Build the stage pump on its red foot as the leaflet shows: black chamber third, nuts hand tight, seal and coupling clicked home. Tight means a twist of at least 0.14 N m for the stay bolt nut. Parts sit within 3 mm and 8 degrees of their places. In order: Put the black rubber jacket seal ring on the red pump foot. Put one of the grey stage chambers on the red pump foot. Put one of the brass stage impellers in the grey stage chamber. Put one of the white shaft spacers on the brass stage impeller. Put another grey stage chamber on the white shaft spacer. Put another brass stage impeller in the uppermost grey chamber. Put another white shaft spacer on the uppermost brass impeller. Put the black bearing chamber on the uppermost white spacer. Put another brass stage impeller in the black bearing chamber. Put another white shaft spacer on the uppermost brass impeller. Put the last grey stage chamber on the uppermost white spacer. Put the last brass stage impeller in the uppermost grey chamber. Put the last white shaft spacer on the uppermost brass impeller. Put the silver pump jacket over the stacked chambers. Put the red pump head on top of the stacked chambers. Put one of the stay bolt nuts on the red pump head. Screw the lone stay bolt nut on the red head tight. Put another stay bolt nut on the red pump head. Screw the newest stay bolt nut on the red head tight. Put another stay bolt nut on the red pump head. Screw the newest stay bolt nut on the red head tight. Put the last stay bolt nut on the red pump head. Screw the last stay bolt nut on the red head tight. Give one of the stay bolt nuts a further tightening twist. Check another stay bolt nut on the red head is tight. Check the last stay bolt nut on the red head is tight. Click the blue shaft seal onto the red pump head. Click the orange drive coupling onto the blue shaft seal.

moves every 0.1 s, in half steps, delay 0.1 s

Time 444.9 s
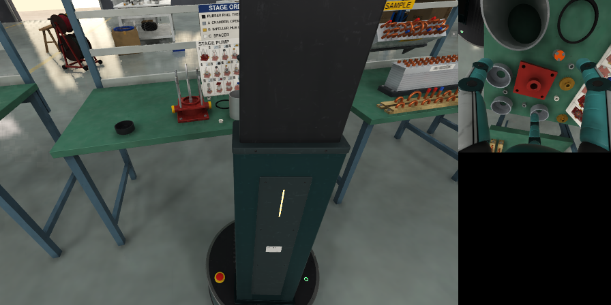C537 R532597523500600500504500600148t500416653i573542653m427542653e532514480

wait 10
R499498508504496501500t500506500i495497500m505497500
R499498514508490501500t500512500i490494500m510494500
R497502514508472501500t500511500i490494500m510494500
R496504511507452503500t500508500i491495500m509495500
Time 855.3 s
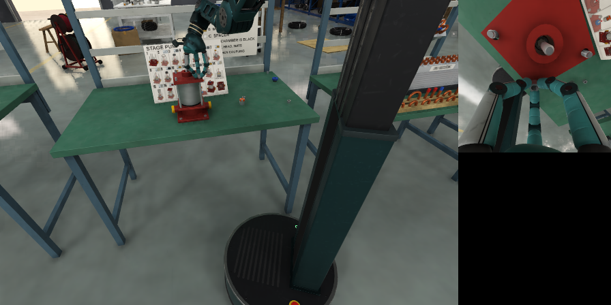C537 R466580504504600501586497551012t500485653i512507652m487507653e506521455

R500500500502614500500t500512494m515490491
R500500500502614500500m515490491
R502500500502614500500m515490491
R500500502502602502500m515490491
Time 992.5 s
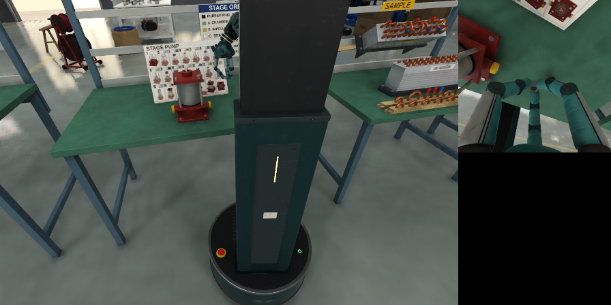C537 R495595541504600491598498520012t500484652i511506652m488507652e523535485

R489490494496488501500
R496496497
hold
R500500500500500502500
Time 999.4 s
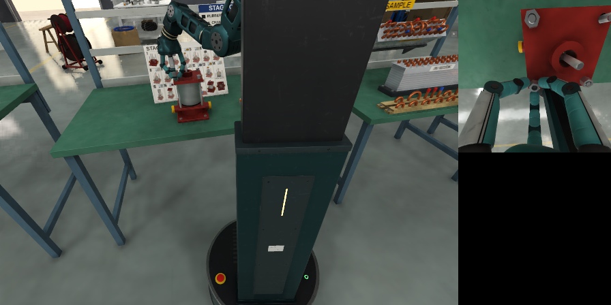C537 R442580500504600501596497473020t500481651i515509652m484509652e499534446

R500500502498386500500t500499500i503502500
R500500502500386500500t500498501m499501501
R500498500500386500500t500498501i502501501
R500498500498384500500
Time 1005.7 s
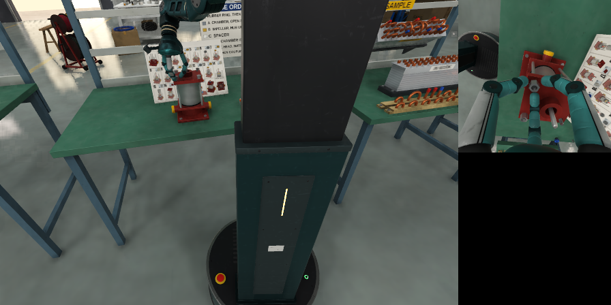C537 R442580500499600503509497600028t500478653i519511653m481511652e485508466

Rt500505500i495497500m504498501
Rt500505500i495497500m504498500
Rt500505500i495497500m506497500
Rt500505500i495497500m505497500
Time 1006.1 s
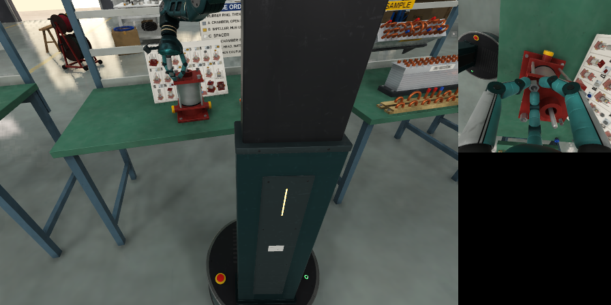C537 R442580500499600503509497600018t500483653i515509653m484509653e485508466

Rt500501500i495497500m505497500
Rt500502499i498499499m503498499
Rt500507497i493496496m508496496
Rt500511495i488493493m512493493
Rt500513494i485491491m515491491
Ri486492491m515491491
R500500500500502500500
R500500500500508500500
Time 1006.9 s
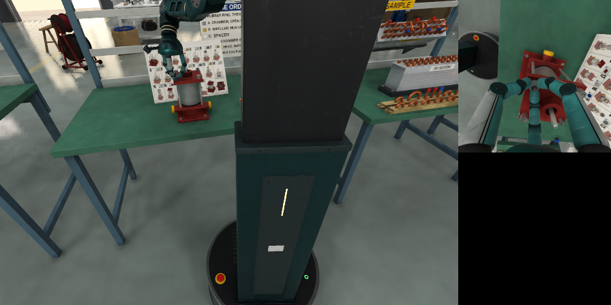C537 R442580500499600503509497600012t500486653i511507653m487507653e485508466

R500500500500524500500
R500500500500546500500
R500500500502576500500
R500500500502600500500
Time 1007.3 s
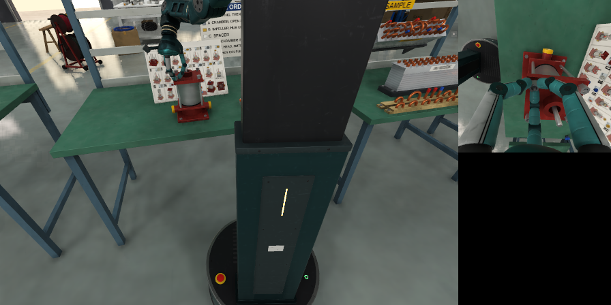C537 R442580500500600503526497596012t500486653i511507652m487507653e487512464

R500500500500612502500
R500500500500614502500
R500500500500614502500
R500500500502616500500
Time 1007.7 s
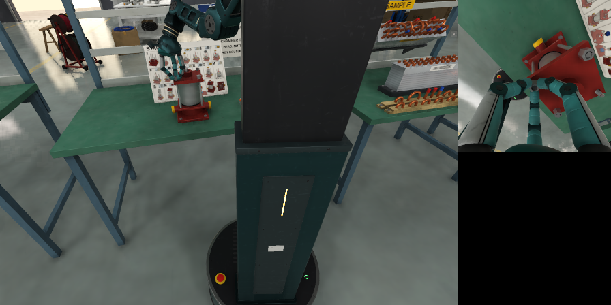C537 R442580500502600503586497551012t500486653i511507652m487507653e496526455

R500500500502616500500
R500500500502610500500
R498500500500590502500
R498500500500566502500
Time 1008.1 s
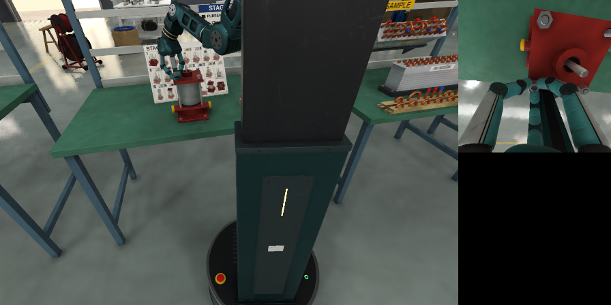C537 R442580500504600501596496471012t500486653i511507652m487507653e499534446

R498500500500536500500
hold
hold
R498500500500500500500
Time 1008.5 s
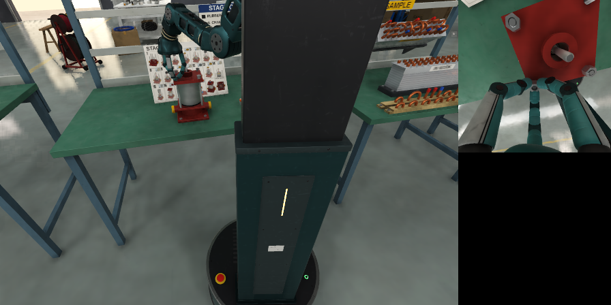C537 R442580500503600500582497443012t500486653i512507653m487507653e499535443

hold
hold
R498500500500496498500t500509496i490493495m511493494
R500498500500492498500t500503499i496498498m504497498
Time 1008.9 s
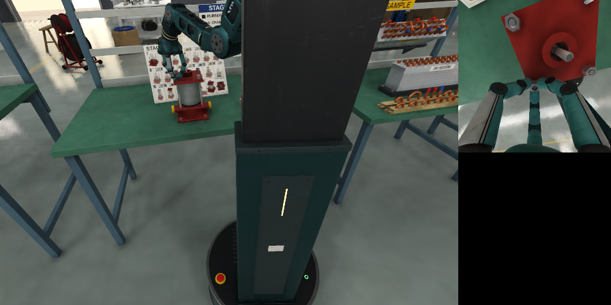C537 R442580500503600500581498442012t500486653i512507653m487507653e499535443

R500498500498492500500t500499500i501500500m499500500
R500500500498486500500t500499500
R500500500498454500500t500498499i501501499m499501499
R500500500500420500500t500498499i502501499m498501499
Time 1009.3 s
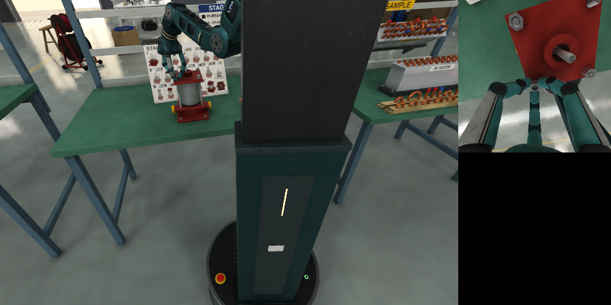C537 R442580500503600500585497447015t500484653i513508653m485508654e499535444

R500500500500398500500t500495500i505503500m495503500
R500502500500388500500t500495500i506504500m494503500
R500500500498384500500i504502500m497502500
R500500500498384500500
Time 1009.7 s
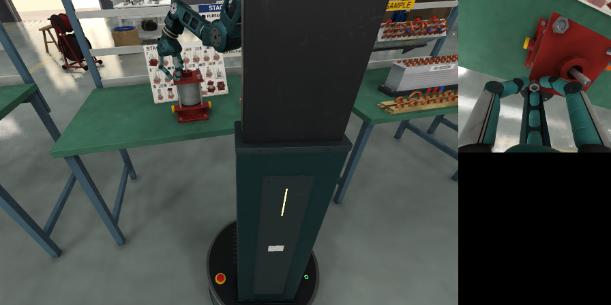C537 R442580500503600503599496513025t500479653i518510653m481511653e498531450

R500498500498386500500m501500500
R500500500500386500500
R500498500500386500500
R498498500498392500500
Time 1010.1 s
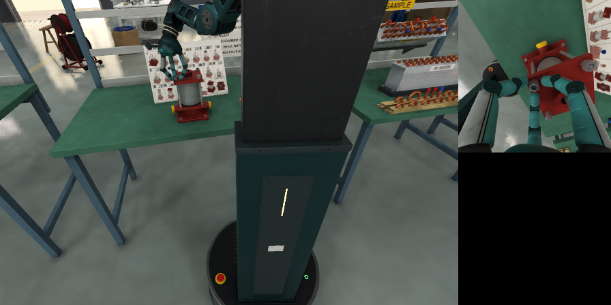C537 R442580500501600504557496582028t500478652i519511653m481511653e492520460

R498498500498432500500
R500498498498474500500
hold
hold
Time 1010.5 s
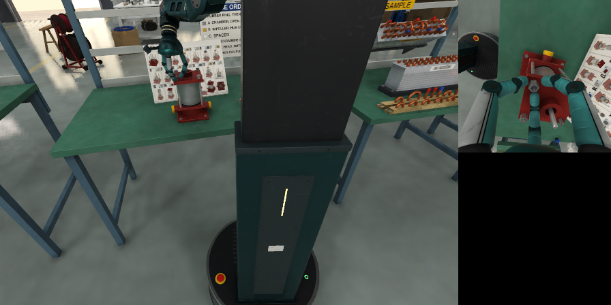C537 R442580500499600503509497600028t500478652i519511653m481511653e485508466

hold
hold
R498502500t500505500i496497500m505497500
hold
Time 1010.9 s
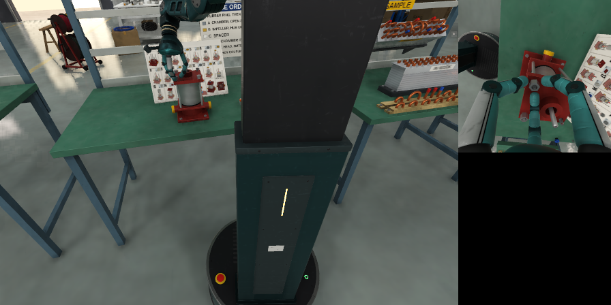C537 R442580500499600503509497600028t500478652i519511653m481511653e485508466

Rt500505500i495497500m505497500
Rt500505500i495497500m505497500
Rt500505500i495497500m506497499
Rt500500499i495497500m501499499
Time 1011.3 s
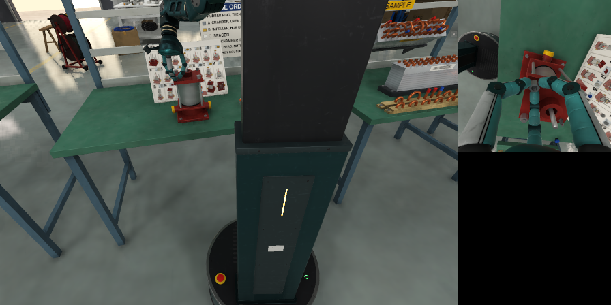C537 R442580500499600503509497600016t500484653i514508653m486508653e485508466

Rt500503498i497498498m505497497
Rt500508497i492495495m510494495
Rt500510496i490494493m513493493
Ri491495495m512493494
Rt500508496
R500500500500502500500
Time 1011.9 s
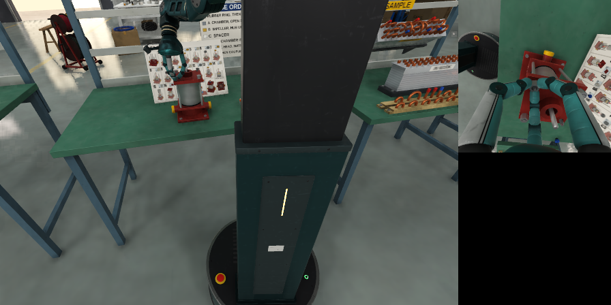C537 R442580500499600503509497600012t500486652i512507652m487508653e485508466

R500500500500516500500
R500500500500534500500
R500500500502560500500
R500500500502590500500
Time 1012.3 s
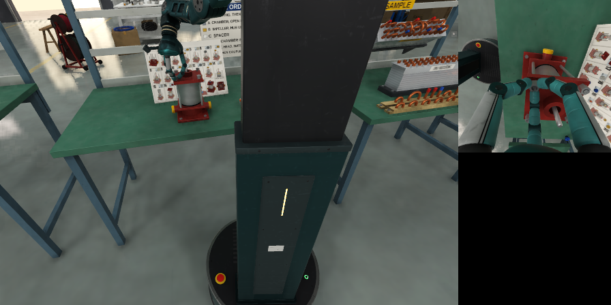C537 R442580500500600503526497597012t500485652i512507652m487508653e487511465

R500500500500608500500t500509496i490494494m512492493
R502500500500614502500t500510495i489493493m514492492
R502500500500614502500t500511495i487493493m515491492
R502500500500616500500i487492492m515490491
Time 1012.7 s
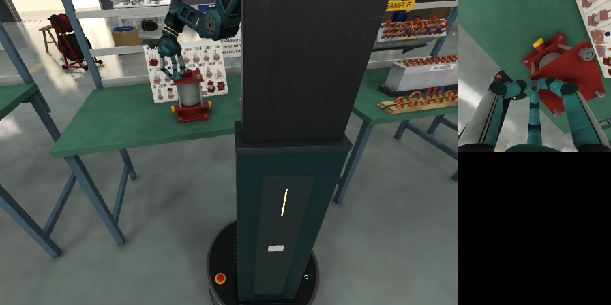C537 R442580500502600503586497551012t500486652i512507652m487507653e495525456

R500500500500616500500
R500500500502614500500
R500500500502600500500
R500500500502580500500
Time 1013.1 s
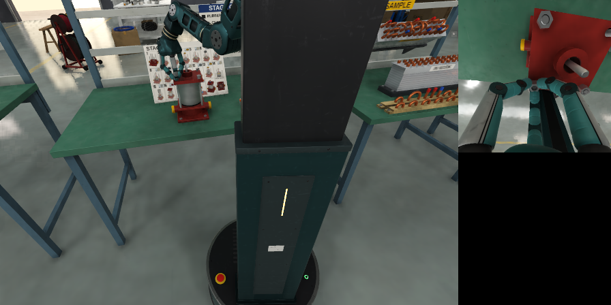C537 R442580500504600501596497471012t500486652i512507652m487507653e499534447

R500500500502552500500
R500500500500522500500t500510496i489494494m513492493
R500500502500506500500t500508496i491495495m511493494
Rm511493494
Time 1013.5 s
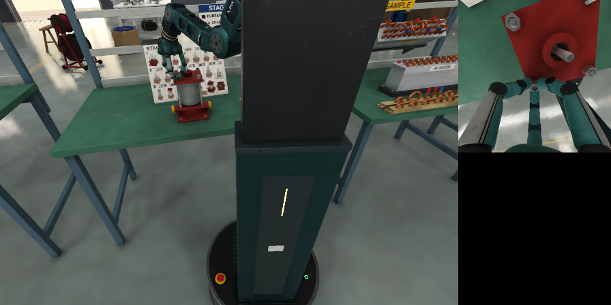C537 R442580500503600500582497443012t500486653i512507652m487507653e499535443

Ri490494495m512492494
R500500500500498500500t500504498i495497497m506496497
R500498500500494500500t500500501i499500500m501500500
R500498500500492500500t500499500i501500500m499500500
R500500500500492500500t500499500i501501500m499501500
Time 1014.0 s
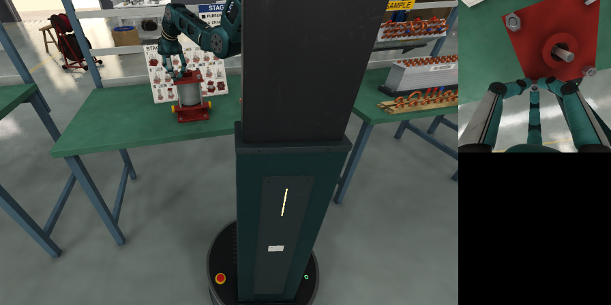C537 R442580500503600500583497444014t500485653i513507653m486508653e499535443

R500500500498474500500t500498499i502501499m499501499
R500500500498438498500t500497499i502501499m498501499
R500500500500406498500t500494500i505503500m495503500
R500500500500390500500m496502499
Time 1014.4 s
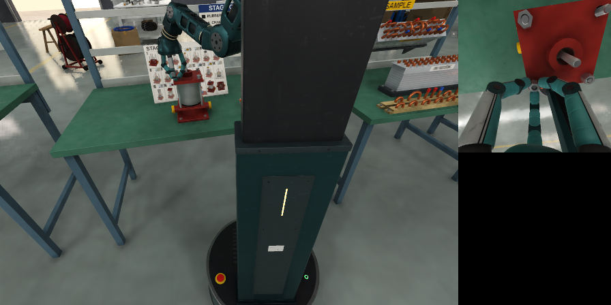C537 R442580500504600500593496464018t500483652i514508652m485509653e499534445

R500500500500386502500
R500500500498386502500
R500500500498386500500
R500500502500386500500
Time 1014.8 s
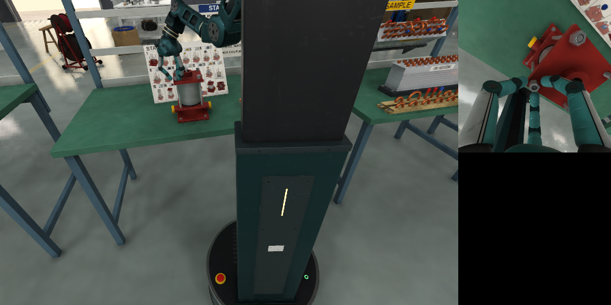C537 R442580500502600503590496543027t500478653i519511653m481511652e497528454

R498500500500386500500
R498498500498386500500
R500498500498410500500
R500498498498454500500
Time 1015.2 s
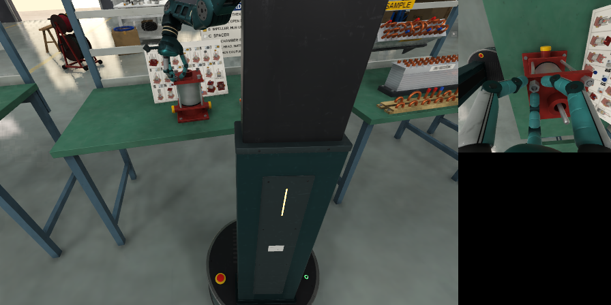C537 R442580500499600504529496596028t500478653i519511653m481511652e488514463

hold
hold
hold
Rt500506500i495497500m503498501
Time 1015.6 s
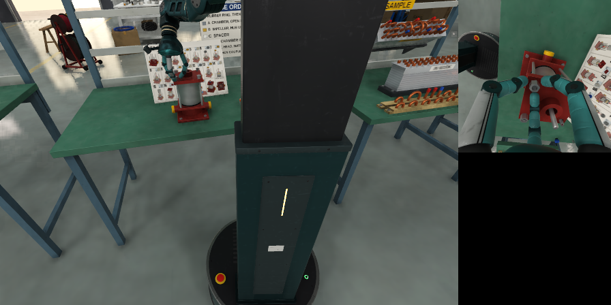C537 R442580500499600503509497600028t500478653i519511653m481511652e485508466

hold
Rt500506500i495497500m504498500
Rt500506500i495497500m505497500
Rt500506500i495497500m505497500
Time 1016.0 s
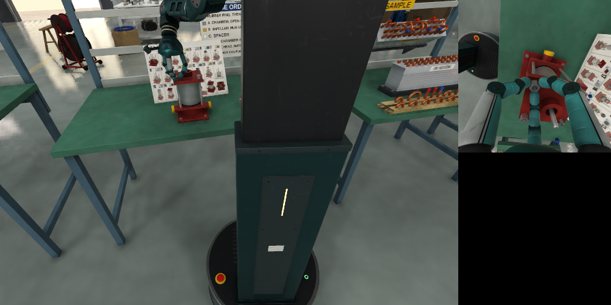C537 R442580500499600503509497600018t500483653i514508653m484509653e485508466

Rt500500499i499499500m505497500
Rt500504497i495497497m504498497
Rt500509495i490494494m509495494
Rt500513494i485491491m513492492
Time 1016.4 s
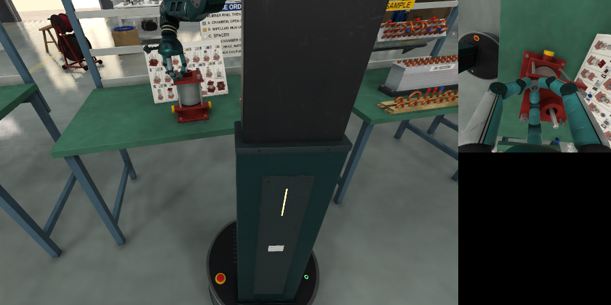C537 R442580500499600503509497600014t500485653i513507653m486508653e485508466

Rm514492492
hold
R500498500500502500500
R500498500500514500500
R500498500500534500500
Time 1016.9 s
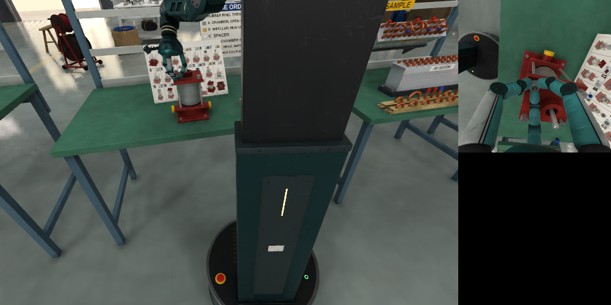C537 R442580500499600503509497600012t500486652i512507653m487508652e485508466

R500498502502562500500
R502500502502590500500
R502500502502608500500
R502500500500614502500
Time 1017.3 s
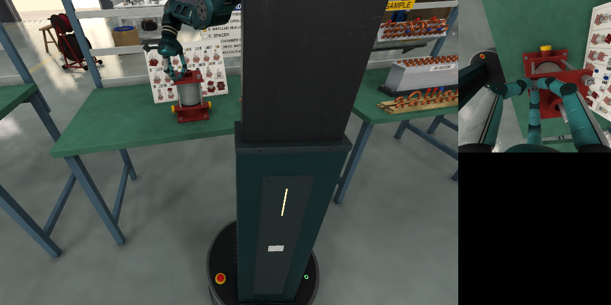C537 R442580500501600504549496587012t500486652i512507652m487508652e491518461

R502500500500616502500
R502500500500614500500
R502500500500614500500
R502500500502616500500
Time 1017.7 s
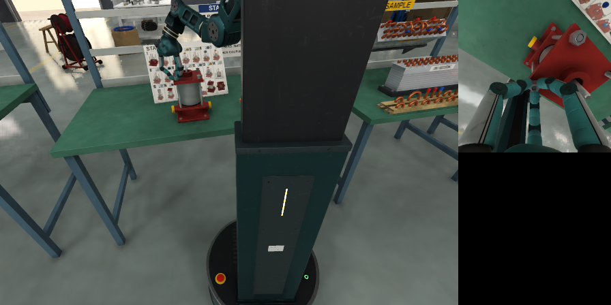C537 R442580500503600502598496522012t500486652i512507652m487508652e498530451

R502498500502602500500
R500498500502580500500
R500500500500550500500
R500498500500524500500
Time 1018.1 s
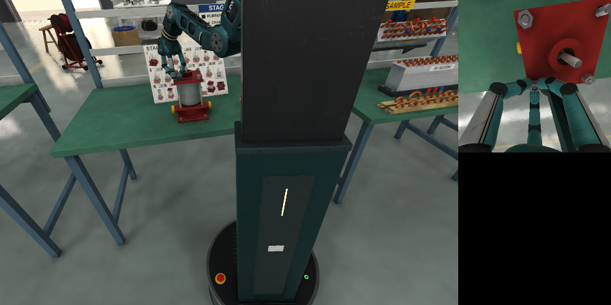C537 R442580500504600500587497451012t500486652i512507653m487508652e499535444

hold
hold
hold
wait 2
R502496498
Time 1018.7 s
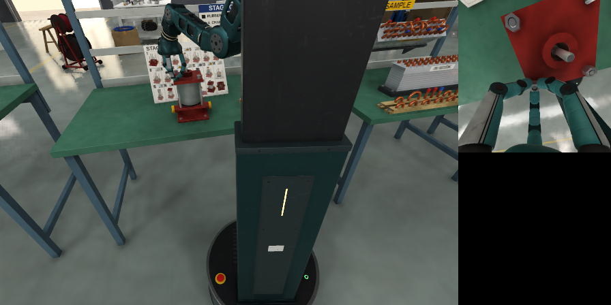C537 R442580500504600500582497442012t500486652i512507653m487508652e499535443

hold
hold
R502496498500496500500t500509497i489493494m510494495
R502496498500494500500t500503499i496498498m503498498
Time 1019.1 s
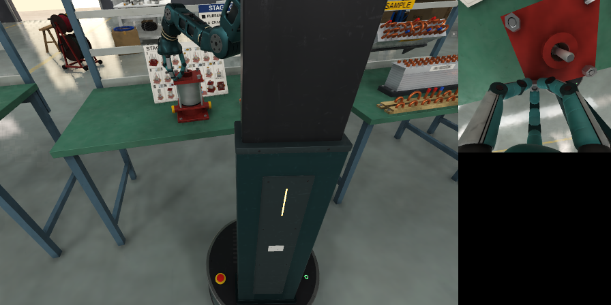C537 R442580500504600500582497443012t500486653i512507653m487508652e499535443

R502496498500494500500t500499500i501500500m499500500
R500498498500486500500t500499499i501501500
R500498498500454500500t500499499i501501500m499501500
R500500498500420500500t500498499i502501499m498501499
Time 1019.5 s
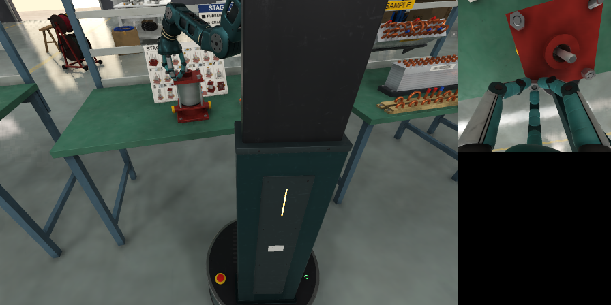C537 R442580500504600500587497451016t500484653i514508653m486508653e499535443

R500500500500398500500t500495500i505503500m495503500
R500500500498390500500t500494499i505503499
R500500500498386500500t500496500i504502500
R500500502500384500500t500499500
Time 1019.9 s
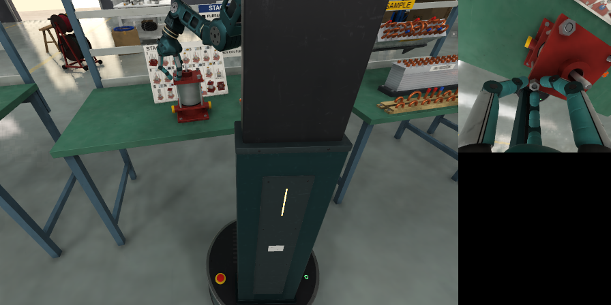C537 R442580499503600503597496523026t500478652i518510652m481511652e498532450

R500500502500386500500
R500498502498386500500
R498498500498386500500
R498498500498392500500
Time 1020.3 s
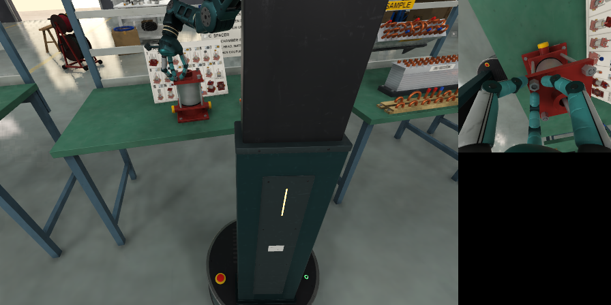C537 R442580500500600504548496588028t500478652i519511653m481511653e492520460

R498498498498432500500
R501498496500474500500
R502500498500496500500
hold
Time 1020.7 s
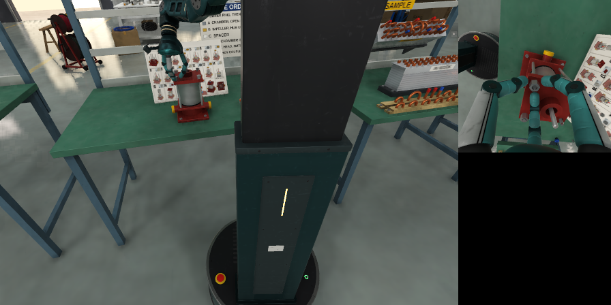C537 R442580499499600503508497600028t500478652i519511653m481511653e485509465

hold
hold
hold
R498502500
